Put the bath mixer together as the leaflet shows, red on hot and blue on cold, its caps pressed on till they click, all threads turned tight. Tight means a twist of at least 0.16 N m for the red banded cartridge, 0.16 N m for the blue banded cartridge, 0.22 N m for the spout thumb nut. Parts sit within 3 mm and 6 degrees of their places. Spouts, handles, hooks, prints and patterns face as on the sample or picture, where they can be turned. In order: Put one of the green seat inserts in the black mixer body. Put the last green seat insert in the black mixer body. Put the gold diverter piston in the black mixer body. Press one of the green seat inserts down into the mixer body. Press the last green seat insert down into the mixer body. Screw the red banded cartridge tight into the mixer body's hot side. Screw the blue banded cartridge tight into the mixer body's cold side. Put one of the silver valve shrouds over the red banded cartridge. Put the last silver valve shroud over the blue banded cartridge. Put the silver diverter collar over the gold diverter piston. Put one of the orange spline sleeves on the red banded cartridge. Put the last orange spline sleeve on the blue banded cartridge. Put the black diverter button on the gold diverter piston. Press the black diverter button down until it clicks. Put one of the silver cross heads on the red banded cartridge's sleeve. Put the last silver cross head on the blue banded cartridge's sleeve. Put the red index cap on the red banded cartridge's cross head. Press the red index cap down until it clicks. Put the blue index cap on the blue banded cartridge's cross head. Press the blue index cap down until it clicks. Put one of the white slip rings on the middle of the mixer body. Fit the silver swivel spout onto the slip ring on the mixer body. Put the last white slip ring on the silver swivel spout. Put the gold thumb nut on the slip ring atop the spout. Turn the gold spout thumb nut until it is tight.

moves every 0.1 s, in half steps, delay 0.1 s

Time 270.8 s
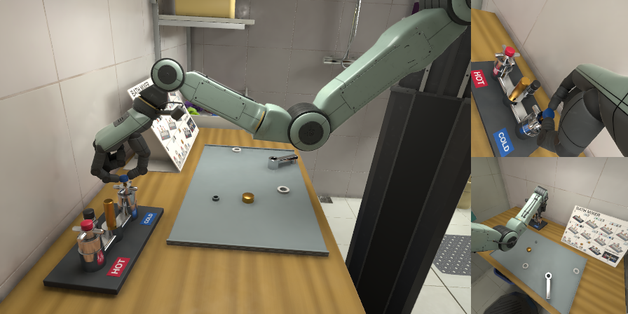C525 R440586398500600500412500453006t522537628i524572630m508553580r487550571e546555420

R502506502
R500508502
R500510500
R500510500
R500506500
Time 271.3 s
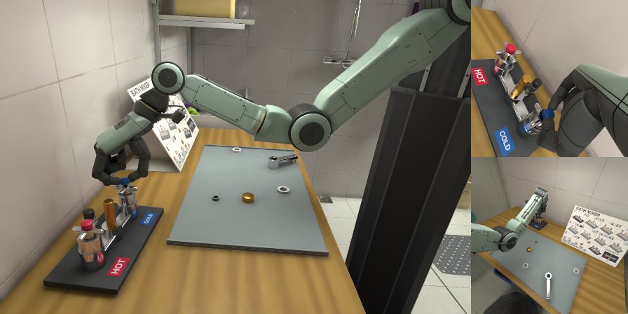C525 R440588398500600500412500453006t522537628i524572630m508553580r487550571e546556420

hold
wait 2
Rt500501500i500498499
Rt499500500i500499500
Rt500499500i500501500
hold
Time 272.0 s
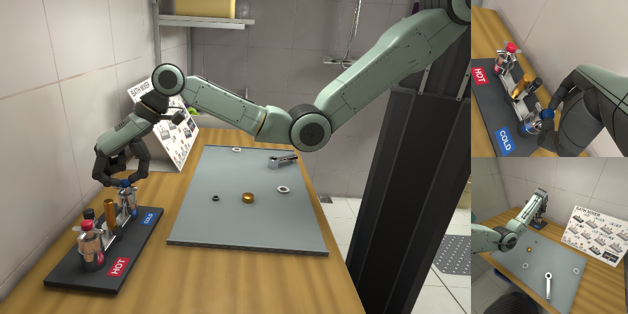C525 R440589398500600500412500453006t522537629i524572630m508553580r487550571e547556420

Rt500499500i500501500
Rt500498500i500502500
Rt500495501i499505500
Rt500496500
Rt500499500i499504500m500500505r500499504
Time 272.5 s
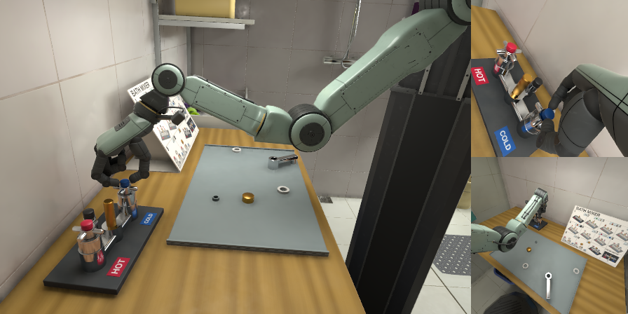C525 R440589398500600500412500453011t522533629i524575631m508553580r487550571e547556420

Rt500502500m500500507r500499506
Rt500502500m500500507r500499506
Rm500500505r500499504
Rr500499503
hold
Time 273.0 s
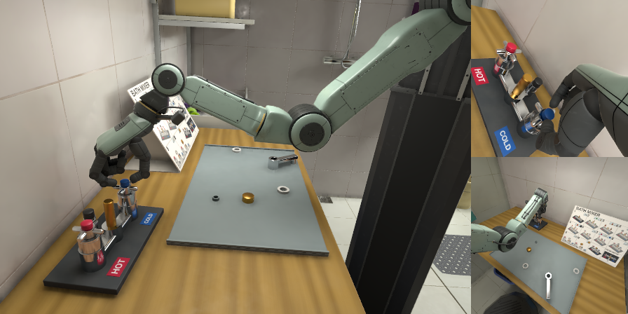C525 R440589398500600500412500453014t522533629i523579631m508553587r487549577e547556420

hold
R502488500
R504478502
R511480507
R521488512
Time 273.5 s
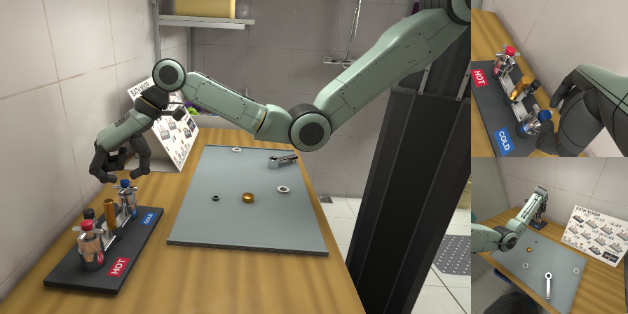C525 R440586399500600500412500453013t522533629i523579631m508552589r487548580e546556420

R521498512
R515504509
R506510503
R502510500
R502514500
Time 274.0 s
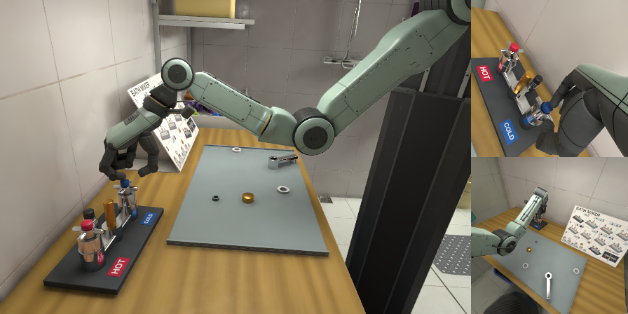C525 R444586401500600500412500453013t522533629i523579630m508552589r487548580e549559421

R502518500
R504524500i500501501
R506530499
R506534499i499501503
R508540499i499502504
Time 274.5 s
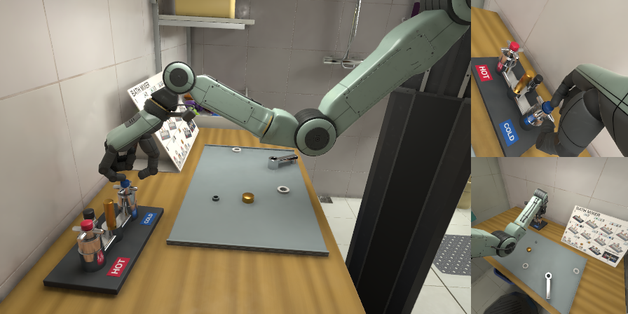C525 R444588401498600499412498453013t522533629i524578627m508552589r487548580e550559422

Ri499502505
Ri499502506
hold
Ri499503507
R508536499t500497500i498507508
R506516499t500494500i497512508
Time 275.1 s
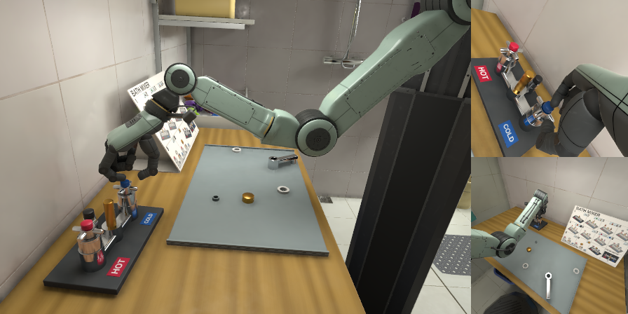C525 R444588401497600499412496453013t522533629i524578627m508552589r487548580e551560422

R506496499t500491501i497516507
R512482503t500494500i497517505
R527472510i498515503
R558480523i500504499
R586496534i501494497
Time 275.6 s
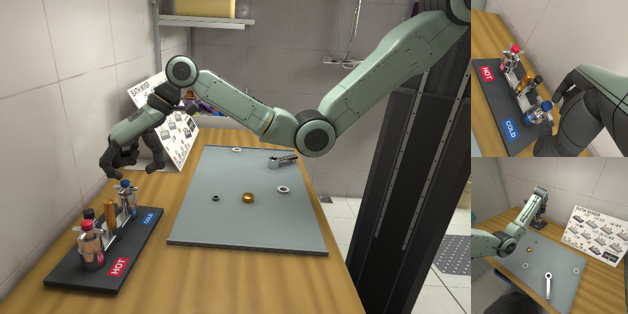C525 R447583402499600500412499453030t522525629i521595635m508553589r487548580e551560422

R596510539i501492496
R596516539
R594520539500500498500
R594518539i500499500
R596518539i500499500
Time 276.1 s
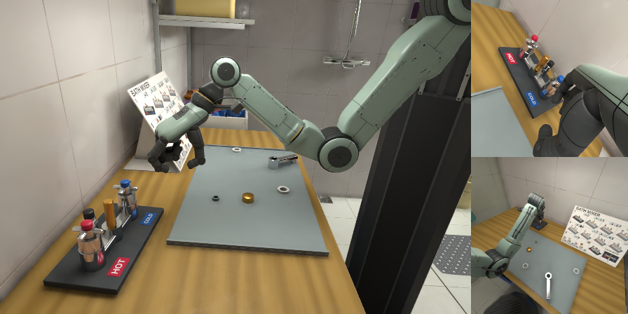C525 R472585412499600500412499453027t522525629i522589631m508553589r487548580e571573426

R596518539500500498500
R596518537
R596518539500500498500
R596518539
R596518539
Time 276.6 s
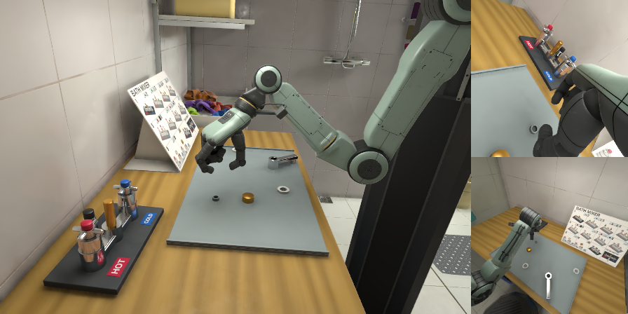C525 R495589422498600500412498453026t522525629i522588631m508553589r487548580e594581428

R596518539
R594518539500500498500
R594520537
R594520537
R588522536
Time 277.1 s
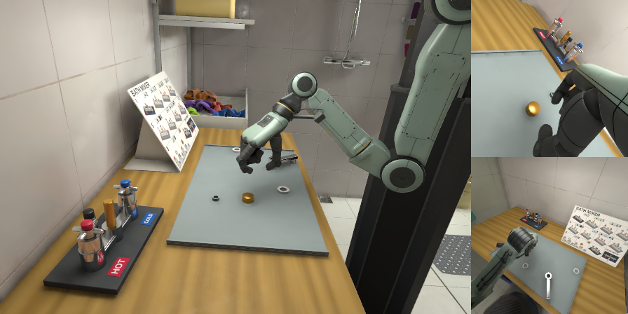C525 R521594432498600499411498454026t522525629i522588631m508553589r487548580e616583423

R575526529
R550532519
R525532512
R509520505
R502508502500500500500
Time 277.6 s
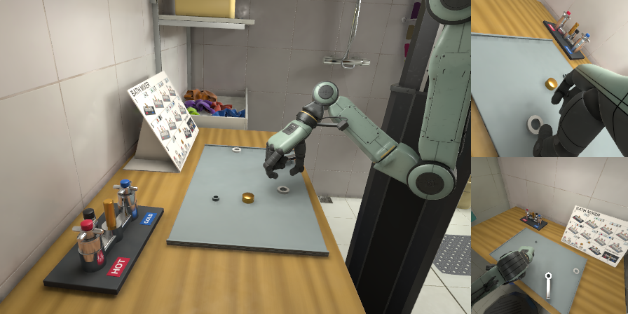C525 R541602440498600499411498454026t522525629i522588631m508553589r487548580e629582414

hold
hold
R502518500
R502538500
R500546500
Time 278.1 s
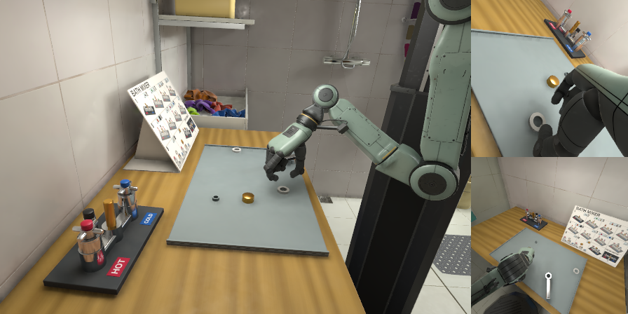C525 R541604440498600499411498454026t522525629i522588631m508553589r487548580e630582413

R500544500
R502532498
R500518500502500500500
R500506500
hold
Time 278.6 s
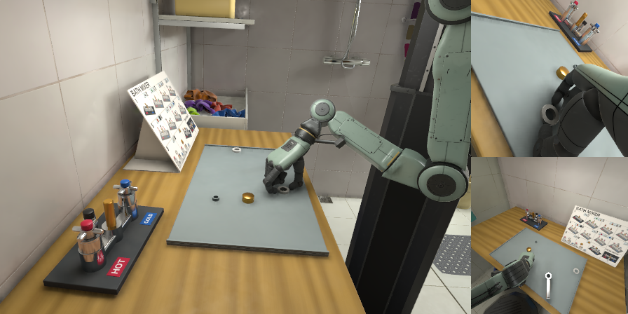C525 R541614440499600499411498453026t522525629i522588630m508553589r487548580e633581410

hold
Rt500504500i500497500
Rt500505500i501495500
hold
Rt500504500i500495500
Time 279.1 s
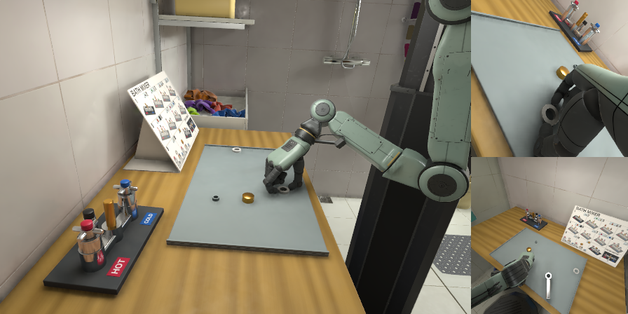C525 R541614440498600499412498453024t522527629i522586630m508553589r487548580e633581410

Ri500496501
Ri500496501
Rt500503500i501495500
Rt500499500i500499500
Rt500501499i500498499m500500499r500500499
Rt501503498i501496498m500500496r500500496
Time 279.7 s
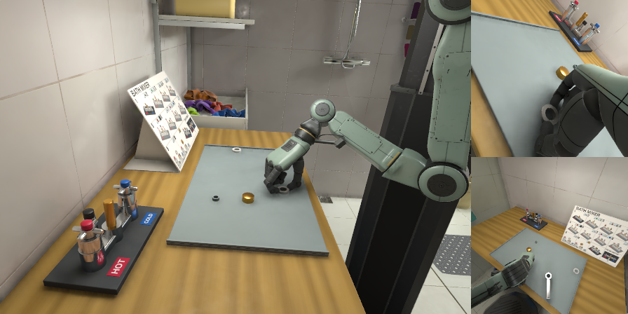C525 R541614440498600499411498453017t522530629i523581630m508553589r487548580e633581410

Rt501504498i501495498
Rt501505499i501494499m500500496r500500496
Rt500504499m500500496r500500497
Rm500500496r500500497
Rt500505499i501494499m500500496r500500497
